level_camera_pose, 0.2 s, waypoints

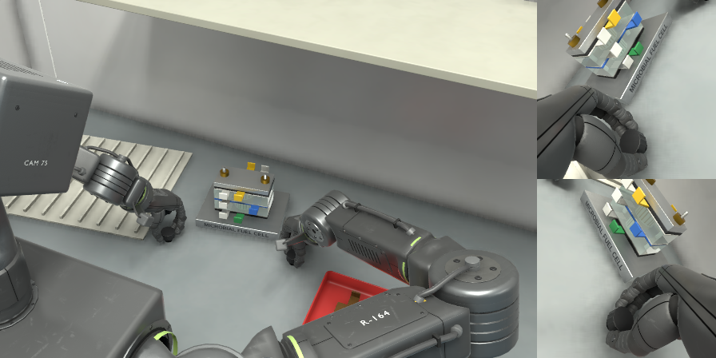R 78 756 728, 0 100 -1, -31 0 95, 23, tips 13 20 105, 20 56 105, 5 56 106, -8 34 56, -18 33 50. L -165 755 780, 0 100 0, -68 0 -74, 24, tips 12 -19 105, 20 -56 106, 6 -56 105, -8 -34 56, -18 -33 50. Base. Camera 1575, 2 62 78, 100 -4 0
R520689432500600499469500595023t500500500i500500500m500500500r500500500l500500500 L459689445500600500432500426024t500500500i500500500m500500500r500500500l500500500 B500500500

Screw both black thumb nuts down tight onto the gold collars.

R520689432500600499469501595008t501510497i499497499m500496498r500500497l500500498 L459689445500600500432500426007t501488497i499506498m500503498r500500497l501500498
